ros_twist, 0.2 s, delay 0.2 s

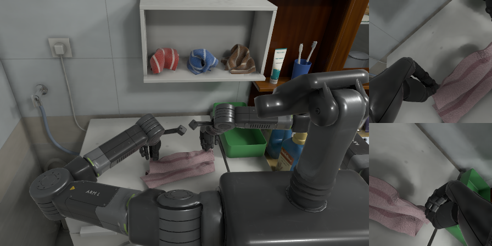R 516 95 86, -8 -1 -100, 97 21 -8, 0, tips 16 43 121, 21 57 124, 4 57 124, -12 54 121, -28 56 109. L 471 292 86, -6 -1 -100, -99 -9 6, 0, tips 14 -43 124, 23 -46 124, 4 -56 125, -13 -47 122, -28 -49 109. Base. Camera -300 249 786, 81 -7 -58, -6 -100 3

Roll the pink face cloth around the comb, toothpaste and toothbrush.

right_twist: {linear: {x: -0.026, y: 0.000, z: 0.014}, angular: {x: 0.00, y: -0.03, z: 0.00}}
right_gripper: {position: 0.000}
right_thumb: {thumb_x: 0.000, thumb_y: 0.000, thumb_z: 0.000}
right_index: {index_x: 0.000, index_y: 0.000, index_z: 0.000}
right_middle: {middle_x: 0.000, middle_y: 0.000, middle_z: 0.000}
right_ring: {ring_x: 0.000, ring_y: 0.000, ring_z: 0.000}
right_little: {little_x: 0.000, little_y: 0.000, little_z: 0.000}
left_twist: {linear: {x: -0.026, y: 0.000, z: 0.013}, angular: {x: 0.00, y: -0.03, z: 0.00}}
left_gripper: {position: 0.000}
left_thumb: {thumb_x: 0.000, thumb_y: 0.000, thumb_z: 0.000}
left_index: {index_x: 0.000, index_y: 0.000, index_z: 0.000}
left_middle: {middle_x: 0.000, middle_y: 0.000, middle_z: 0.000}
left_ring: {ring_x: 0.000, ring_y: 0.000, ring_z: 0.000}
left_little: {little_x: 0.000, little_y: 0.000, little_z: 0.000}
cmd_vel: {linear: {x: -0.012, y: 0.000}, angular: {z: 0.00}}
